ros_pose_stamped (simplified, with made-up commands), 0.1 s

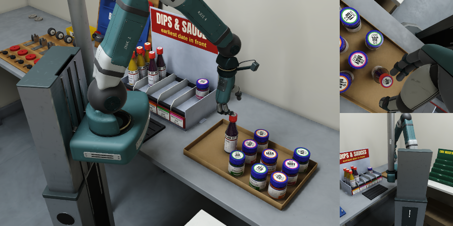R 436 224 225, 38 46 -80, -51 -62 -60, 43, tips 15 18 125, 24 76 126, 7 76 126. Base. Camera 390 -868 963, -14 80 -58, 99 15 -3
pose: {position: {x: 0.4358, y: 0.2240, z: 0.2252}, orientation: {x: -0.893, y: 0.321, z: -0.107, w: 0.298}}
gripper: {position: 0.0431}
thumb: {thumb_x: 0.0150, thumb_y: 0.0180, thumb_z: 0.1247}
index: {index_x: 0.0240, index_y: 0.0760, index_z: 0.1256}
middle: {middle_x: 0.0066, middle_y: 0.0761, middle_z: 0.1256}
base: {forward: 0.0000, left: 0.0000, turn_left: 0.000}

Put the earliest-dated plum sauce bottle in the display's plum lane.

pose: {position: {x: 0.4356, y: 0.2243, z: 0.2188}, orientation: {x: -0.893, y: 0.319, z: -0.107, w: 0.299}}
gripper: {position: 0.0448}
thumb: {thumb_x: 0.0150, thumb_y: 0.0160, thumb_z: 0.1247}
index: {index_x: 0.0239, index_y: 0.0766, index_z: 0.1252}
middle: {middle_x: 0.0066, middle_y: 0.0776, middle_z: 0.1256}
